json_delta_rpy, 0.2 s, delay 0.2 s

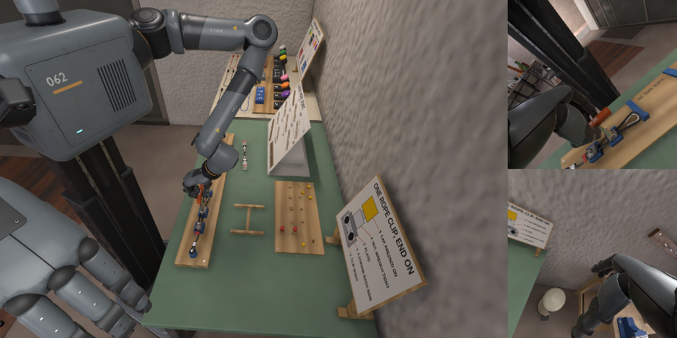R 477 -282 532, 0 0 -100, 100 0 0, 96, tips 17 -13 122, 29 106 123, 6 107 125, -18 107 121. L 239 131 133, 1 0 -100, 94 34 1, 13, tips 16 -32 124, 25 -63 125, 6 -60 124, -14 -43 56. Base. Camera 671 -299 794, -34 65 -68, 88 47 2

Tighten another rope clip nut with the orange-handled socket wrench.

{"left": {"position": {"x": -0.7, "y": 0.2, "z": 17.0}, "rotation": {"roll": 0.0, "pitch": 0.0, "yaw": 4.2}, "grip": 0.31, "thumb": {"thumb_x": 0.0, "thumb_y": 4.8, "thumb_z": 0.0}, "index": {"index_x": 0.6, "index_y": -4.0, "index_z": 0.0}, "middle": {"middle_x": 0.0, "middle_y": -5.2, "middle_z": 0.0}, "ring": {"ring_x": -0.1, "ring_y": 0.6, "ring_z": 4.7}}}
